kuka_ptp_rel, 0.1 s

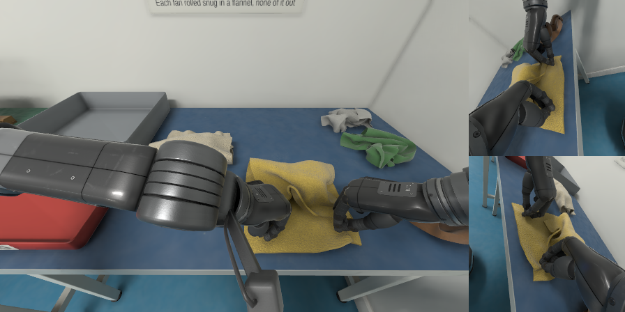R joints 123 80 -82 135 -81 65 -171, 428 -220 798, 0 1 -100, 67 74 1, 0, tips 17 51 123, 25 56 126, 6 46 125, -10 40 66, -21 39 59. L joints 126 26 -87 125 79 -62 47, 418 -56 796, 0 -1 -100, -50 87 -1, 0, tips 16 -51 120, 25 -49 124, 6 -54 124, -10 -41 61, -21 -40 55. Torso joints 66. Base. Head 0 20. Camera 281 -1 1117, 74 0 -67, 0 -100 0

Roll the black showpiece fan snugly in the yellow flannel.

R: PTP_REL {A1 0.27, A2 -0.12, A3 0.39, A4 -0.23, A5 0.48, A6 0.45, A7 -0.03}
R: SET_thumb({thumb_x 1.6, thumb_y 11.5, thumb_z -7.0})
R: SET_index({index_x -1.4, index_y -5.9, index_z -2.8})
R: SET_middle({middle_x -0.9, middle_y -5.3, middle_z -3.4})
R: SET_ring({ring_x 0.0, ring_y 0.0, ring_z -1.0})
R: SET_little({little_x 0.5, little_y 0.0, little_z -1.1})
L: PTP_REL {A1 0.27, A2 -0.09, A3 0.30, A4 -0.23, A5 0.51, A6 -0.19, A7 -0.18}
L: SET_middle({middle_x 0.0, middle_y 1.4, middle_z 0.1})
